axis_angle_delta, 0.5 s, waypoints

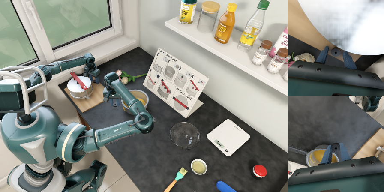R 394 -223 147, 0 0 -100, -26 96 0, 25. L 620 80 26, 0 0 -100, 16 99 0, 46. Base. Camera -265 -668 1091, 62 24 -75, 37 -93 1

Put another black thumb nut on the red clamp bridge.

right position: 0.0 0.0 0.0; gripper: 0.0
left position: 0.0 0.0 0.0; rotation: -0.30 -0.29 0.91 0.7; gripper: 0.0
base: 0.0 0.0 0.0
